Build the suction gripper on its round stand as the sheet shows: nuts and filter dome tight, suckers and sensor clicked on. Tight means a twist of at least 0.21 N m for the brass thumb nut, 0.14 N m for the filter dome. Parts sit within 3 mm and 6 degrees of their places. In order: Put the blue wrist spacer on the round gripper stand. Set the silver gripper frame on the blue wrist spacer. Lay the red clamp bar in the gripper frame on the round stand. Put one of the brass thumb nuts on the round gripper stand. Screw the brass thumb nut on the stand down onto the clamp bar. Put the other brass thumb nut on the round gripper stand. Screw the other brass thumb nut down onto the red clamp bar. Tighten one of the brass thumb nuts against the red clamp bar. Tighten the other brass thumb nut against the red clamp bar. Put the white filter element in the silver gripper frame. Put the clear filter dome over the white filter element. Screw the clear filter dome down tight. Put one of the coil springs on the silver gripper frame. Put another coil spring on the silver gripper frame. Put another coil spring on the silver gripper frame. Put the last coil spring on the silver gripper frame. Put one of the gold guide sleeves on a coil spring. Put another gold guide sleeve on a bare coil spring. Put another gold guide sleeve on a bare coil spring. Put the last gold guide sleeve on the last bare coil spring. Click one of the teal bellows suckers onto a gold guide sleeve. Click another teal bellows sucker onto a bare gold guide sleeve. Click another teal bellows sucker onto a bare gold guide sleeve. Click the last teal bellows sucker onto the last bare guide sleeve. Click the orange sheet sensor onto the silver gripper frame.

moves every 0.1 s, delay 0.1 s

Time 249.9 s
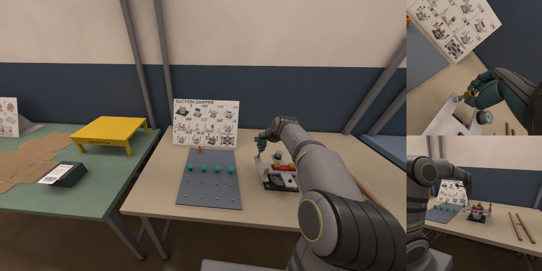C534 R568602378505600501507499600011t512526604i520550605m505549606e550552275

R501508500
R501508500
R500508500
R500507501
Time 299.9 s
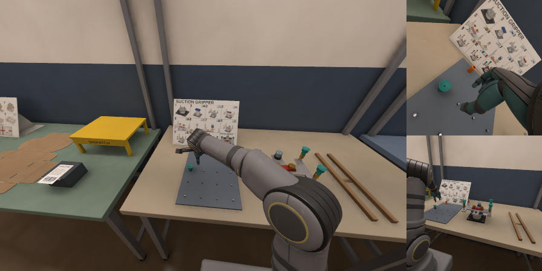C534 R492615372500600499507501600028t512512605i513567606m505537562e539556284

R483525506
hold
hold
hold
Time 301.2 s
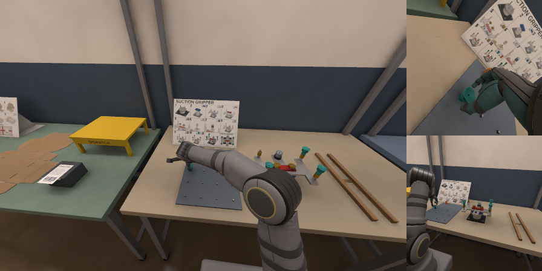C534 R483630375500600500507500600026t512513605i513566606m505537562e535561293

R501515500t500503499i500497499
Rt500507499i500493499m500500499
Rt500502500i500498500m500500501
Ri500498500m500500501
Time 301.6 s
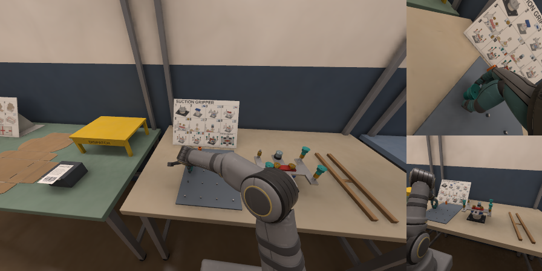C534 R483635375500600500507500600017t513519604i513560605m505537561e534562294

Rt500503500i500496500
Rt500505500i500495500
Ri500495500
Rt500505500i500495500
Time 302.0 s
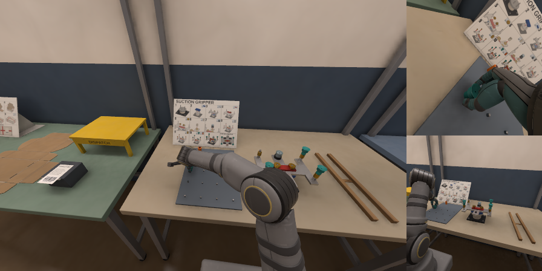C534 R483635375500600500507500600012t513522605i513556605m505536562e534562294

Rt499504500i500495500
Rt499504500i500495500
Rt500502499i500497499
Rt501506498i501494498m500500499
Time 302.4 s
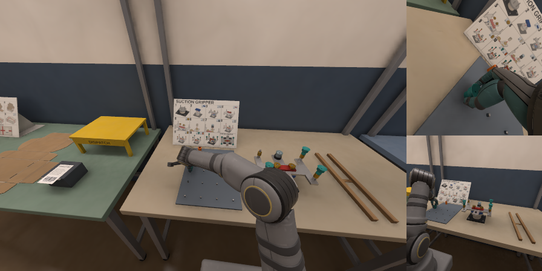C534 R483635375500600500507500600008t513524605i513553606m505537562e534562294

Rt502510496i502490496m500500497
Rt501511497
Ri502490497m500500497
Rm500500497
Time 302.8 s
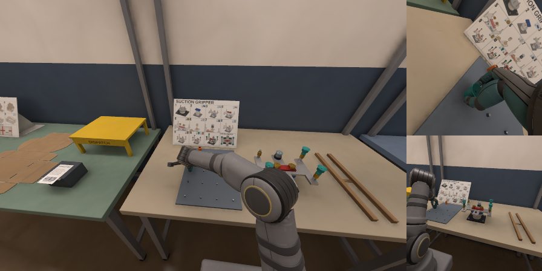C534 R483635375500600500507500600005t513526604i513551605m505537560e534562294

hold
Rt500505499i500494498m500500497
Rt501502500i500497499
Rm500500498
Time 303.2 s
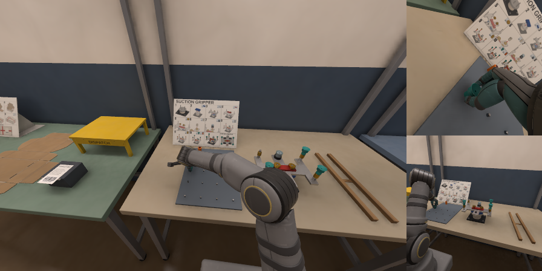C534 R483635375500600500507500600004t513527604i513551605m506537557e534562294

Ri500498499
Rt500501500i500499500m500500501
Rt499500500i500499500
Rt499499500i500501500
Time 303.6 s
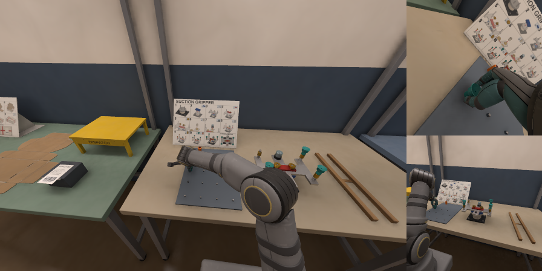C534 R483635375500600500507500600006t513526604i513552605m506537556e534562294

Rt500498500i500501500
Rt500498500i500502500
Rt500494500i500506500m500500501
Rt500489500i500512500m500499503
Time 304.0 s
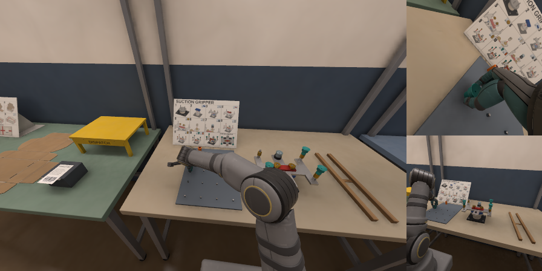C534 R483635375500600500507500600009t512524605i513553605m506537557e534562294

Rt500489500i499512500
Rm500499504
Ri500504500m500500503
Rm499500504
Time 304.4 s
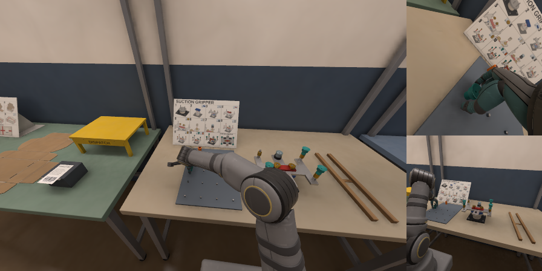C534 R483635375500600500507500600024t512514605i512565605m506536560e534562294

Rm499501503
Rm499501503
R501499500m500502503
R501491500
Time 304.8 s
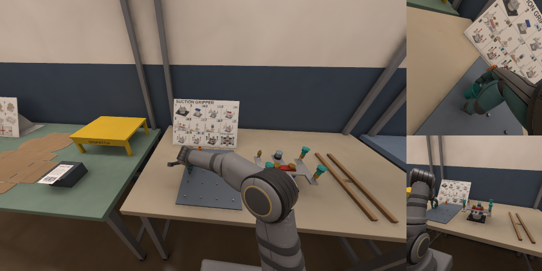C534 R483635375500600500507500600027t512512605i513566605m505536562e534562294

R501482500
R501472501m501500500e506496496
R501468500m500499498
R501476500
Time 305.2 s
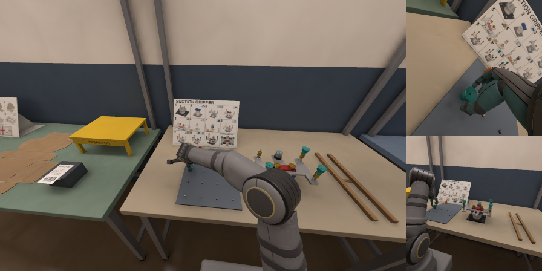C534 R483631375500600500507500600028t512512605i513566605m505537565e534561293

R501487500
hold
hold
hold
R501506501
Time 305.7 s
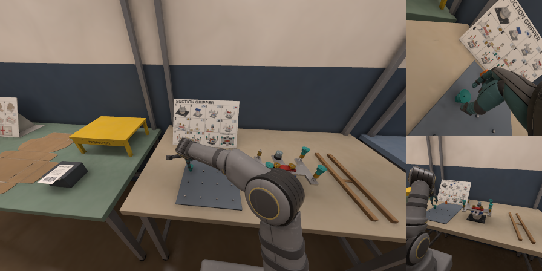C534 R483625375500600500507500600027t512512605i513566605m505536563e536561293

R501513501
R501519501500500501500
R501521500t501503500i500497500
R501521500t501505500i500495500
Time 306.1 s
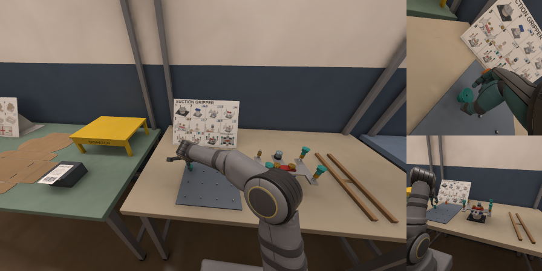C534 R483629375500600500507500600027t512512605i513566605m505536563e535561293

R501519500t500505500
R501513500t500501500i500499500
Rt500505499i500495499m500500499
Rt500502500i500498500m501500500
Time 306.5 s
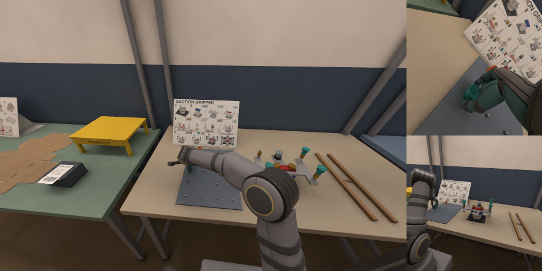C534 R483634375500600500507500600021t513516605i513562605m505536563e535562295

R500501500t500503500i500497500m500500499
Rt500506499i500494499m500500498
Rt500503500i500496500m500500501
Rt500504500i500496500m500500501
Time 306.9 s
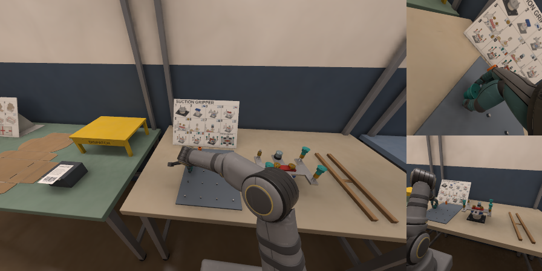C534 R483635375500600500507500600014t513521604i513557605m505536561e535562295

Rt500502501
Rt500503500i500497500
Rt500504500i500496500
Rt500505500
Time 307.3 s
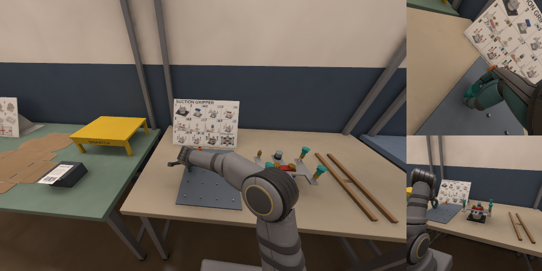C534 R483635375500600500507500600010t513523605i513555605m505536562e535562295

Rt499500500i500496500
Rt500501500i500499500
Rt500506498i501495498m500500499
Rt501511497i501492497m500500497
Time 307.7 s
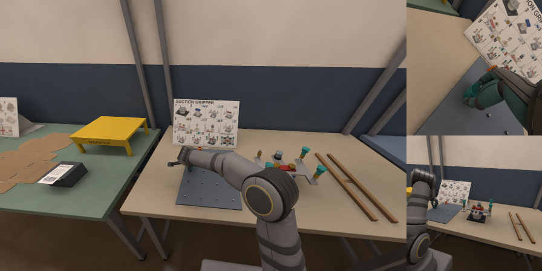C534 R483635375500600500507500600008t513524605i513553605m505536562e535562295

Rt501511497i501491497
Ri501491497m500500497
Rm500500497
hold
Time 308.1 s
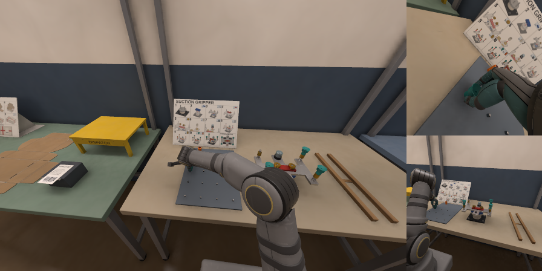C534 R483635375500600500507500600005t513527604i513551605m505537559e535562295

Rm500500497
hold
hold
R503489500t501509497i501492498m500500498
R507479501
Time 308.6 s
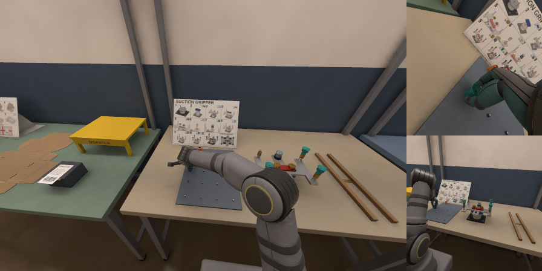C534 R483635375500600500507500600004t513527604i513551604m506537556e535562295

R521467501
R536461501t501508498m500501498
R552459501
R560460501
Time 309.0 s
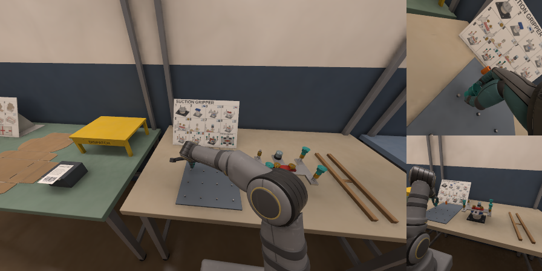C534 R487627376499600500507500600003t513528604i513551605m506537554e537559291

R566462501
R568464501
R569466501
R570467502
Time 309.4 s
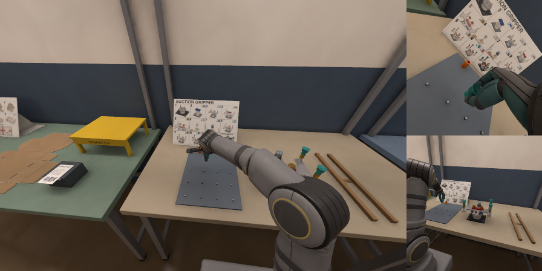C534 R506616376499600500507500600004t513528604i513550605m506538553e543554282

R570469502
R571470502
R571471501
R572473501
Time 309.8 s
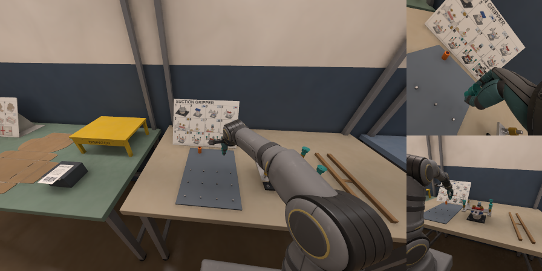C534 R524607377499600500507500600004t513528604i513550605m506538553e546552275

R573475501
R573477502
R572482502
R567488501
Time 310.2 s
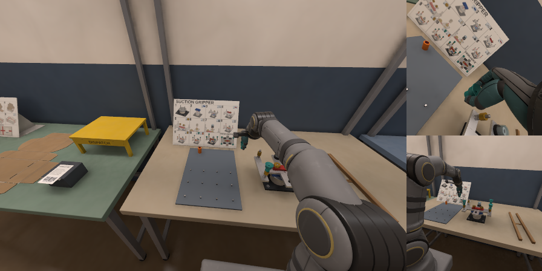C534 R549598378499600500507500600004t513528604i513550605m506538553e549552273

R552500501
R534510500
R517512500
R507509500
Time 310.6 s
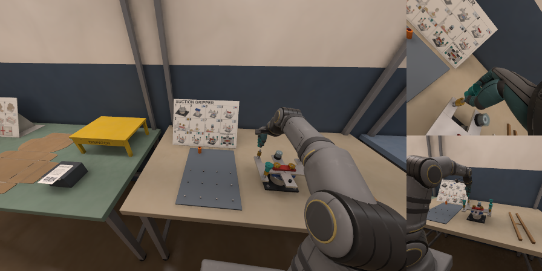C534 R567596378499600500507500600004t513528604i513550605m506538553e554553275

hold
hold
hold
Rt501510497i501491497
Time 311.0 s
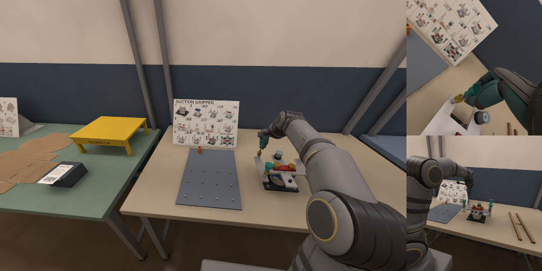C534 R568598378500600500507500600005t513527604i513551605m506538553e554553275

R500501500501500500500
R499502500503500498500
R499505499504500497500
R499506499505500496500
R499508499
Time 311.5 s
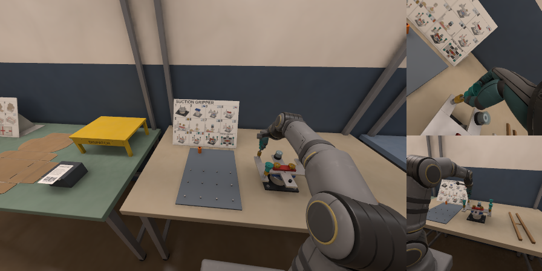C534 R568599378501600502507498600005t513527604i513551605m506538553e553553274

R500508499
R500508500
R501507500
R500507500
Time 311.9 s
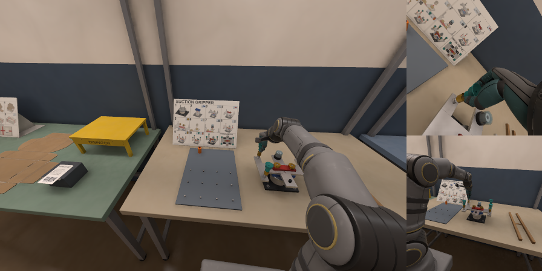C534 R568601378503600505507495600006t513527604i513551605m506538553e552552273

hold
hold
hold
hold
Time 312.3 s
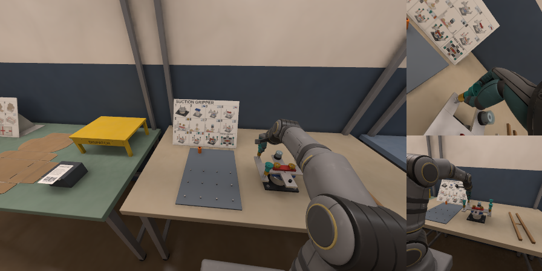C534 R568603378503600505507495600006t513527604i513551605m506538553e552552273

R501500500t502515495i503485495m500500501
R501503500t503525489i504476489
R501505500t504530486i506472485
R500506500i505472485
R500507500m500500499
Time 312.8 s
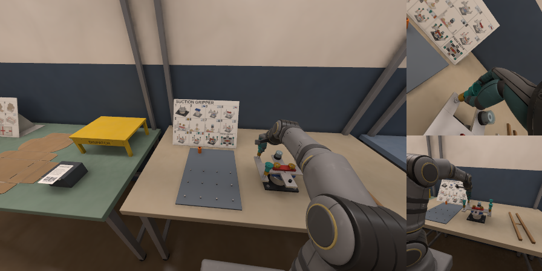C534 R568604378503600505507495600004t513527604i515551605m506538553e552552273

R500509500
R501511500
R501512500
R501500501500500500500
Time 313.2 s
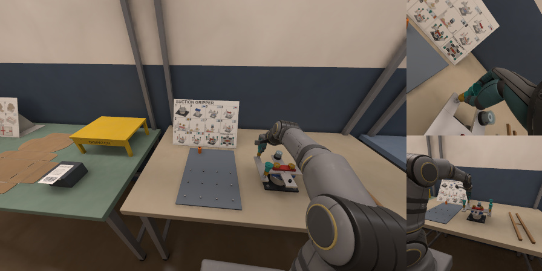C533 R568604378504600506507494600005t513527604i513550605m506538553e552552273

R500499501499500500500
hold
hold
hold
hold
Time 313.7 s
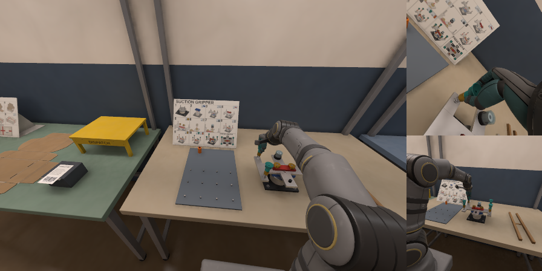C534 R568604378504600506507494600005t513527604i513550605m506538553e552552273

R500498500
R500497500
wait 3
Rt502516494i503485494
R501498500t501500500i500499500
Rt500499500i500501500
Rt500499500i499501500
R500499500t500499500i500502500
Rt500498500i500502500
Rt500491500i500509500m500498503
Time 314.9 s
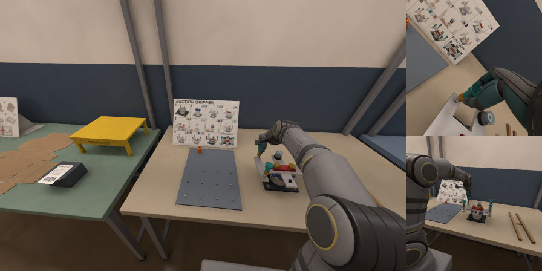C534 R568604378504600505507494600009t513524605i513553605m506538552e552552273

Rt500486499i499514499m500498506
Rt500490500i499511500m500499507
Rt500495500i500506500m500501506
Rm500501504
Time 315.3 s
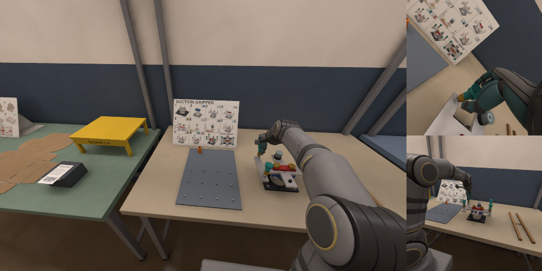C534 R568603378504600505507494600025t513513604i513565605m506536557e552552273

R501498500t500501500m500500503
R501488500
R500476501t500504500i500498500
R493466504t500504500i500497500
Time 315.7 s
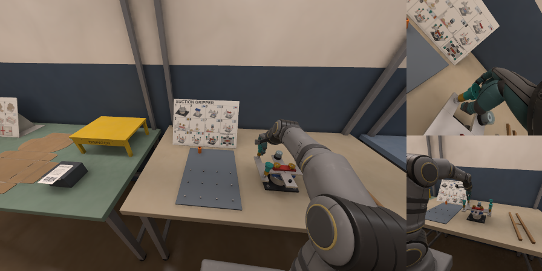C534 R568603378504600505507494600026t513513604i513566605m506536562e552552273

R483465508t501514498i501487498m500500498
R466474516499500501500t500501500i500499500m499500500
R451487524t501511498i501490498m500500499
R441501529498500501500t499495501i499504501m500500501
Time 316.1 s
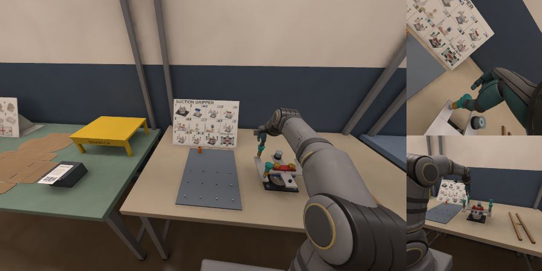C534 R565594379504600505507494600015t513520604i513559604m506536561e552552274

R436510531t500496501
R435516531499500501500
R434519531499500501500
R435522531499500501500
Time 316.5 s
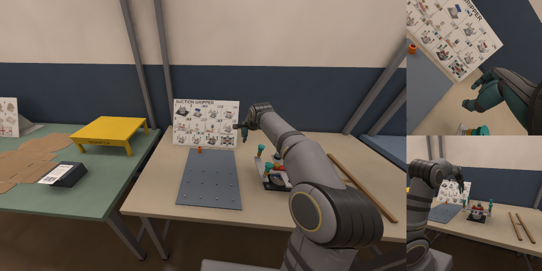C534 R548593387503600503507497600017t513519605i513561605m505536562e551555283

R436524530499500501500
R436527530499500501500
R437528529499500501500
R438531529499500501500
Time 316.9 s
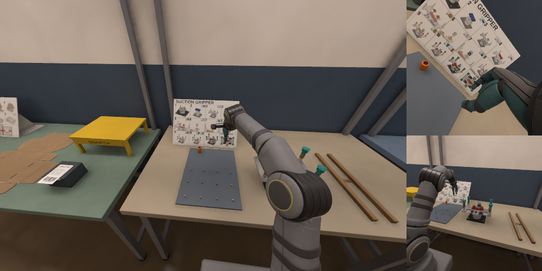C534 R525601397502600501507499600020t513517605i513562605m505536562e546562295

R439533528499500501500
R441536527499500501500
R445538525
R458538519500500501500
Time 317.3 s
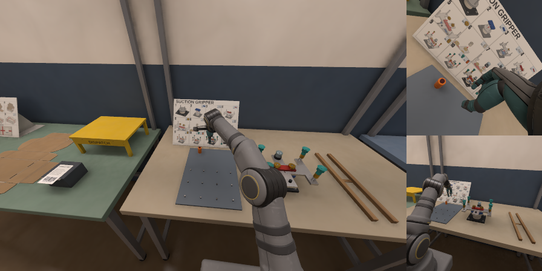C534 R506611406501600500507500600020t513517605i513562605m505536562e536574308

R472535513
R486524507
hold
hold
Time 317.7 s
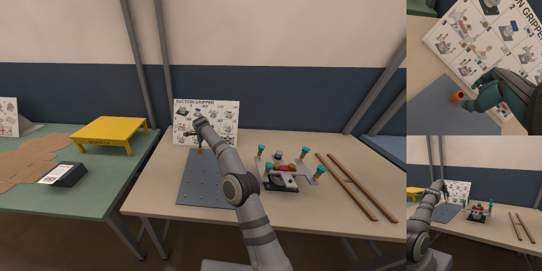C534 R495621411500600499507501600020t513517605i513562605m505536562e527586314

hold
hold
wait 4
R501499499
hold
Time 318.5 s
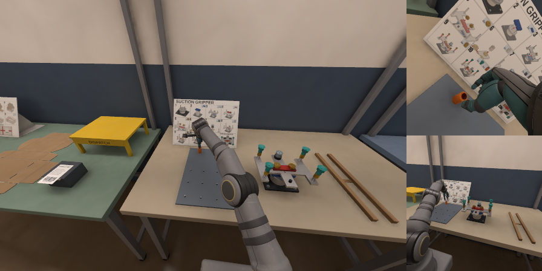C534 R494623411500600499507501600020t513517605i513562605m505536562e527587314

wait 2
R501499500
hold
R501500500
R500508500
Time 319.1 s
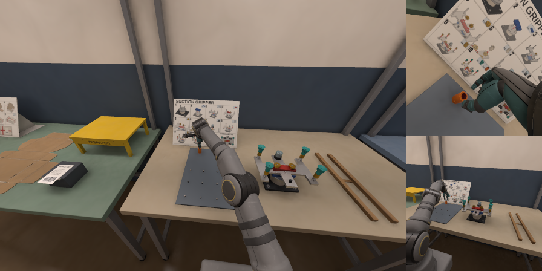C534 R494623411500600500507501600020t513517605i513562605m505536562e527586314

R499517500t500505500i500497500
R499523500t500510500i500492500
R500525499t500513500i501488500
R500519499t500505499i501492500
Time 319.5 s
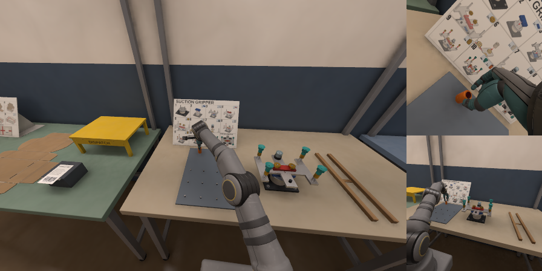C534 R494628411500600499507501600012t513522605i513558605m505536562e527586314

Rt500506498i500495498
Rt501510496i501491496m500500498
Rt502514495i502488495m500500497
hold
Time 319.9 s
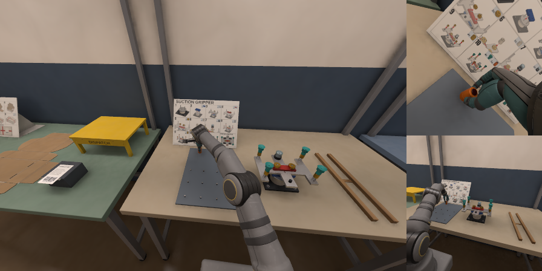C534 R494631411500600500507500600008t513525604i513555605m506536561e528586314

Rt501513496i502488497m500500497
Rm500500497
hold
R501499500
R503490499m500500497
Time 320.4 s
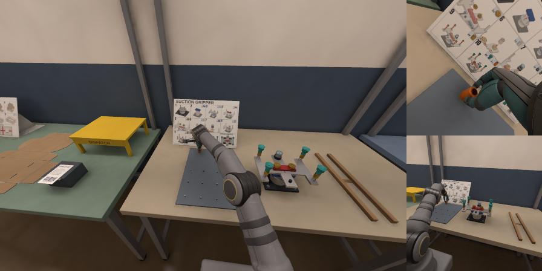C534 R494631411500600500507500600007t513526604i513555605m506536557e528585314

R507479496
R519467488
R532459478e529456477
R545456469m500501499e537446466
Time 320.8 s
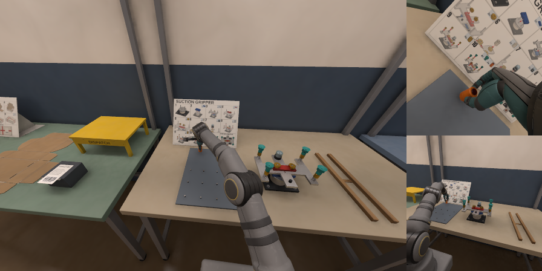C534 R495627410500600500507500600007t513526604i513555605m506536554e529583312

R552456463e539447458
R555458460
R557460459
R558462458
